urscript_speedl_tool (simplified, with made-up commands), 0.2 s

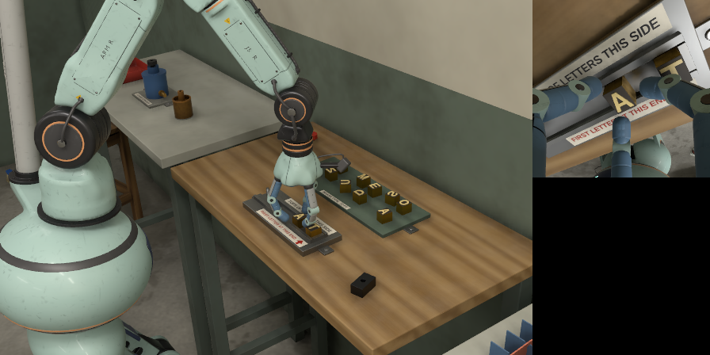R 13 715 1142, -3 100 3, -53 1 -85, 39, tips 0 -27 146, 23 13 146, -24 14 147. Base. Camera 756, -4 48 88, 100 8 0

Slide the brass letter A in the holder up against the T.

speedl(in_tool([-0.004, -0.002, 0.001, 0.01, -0.01, -0.35]), a=5)
rq_move(173)
set_thumb([0.000, 0.000, 0.000])
set_index([0.007, 0.003, 0.005])
set_middle([0.000, 0.000, 0.000])
set_base([0.000, 0.000, 0.00])
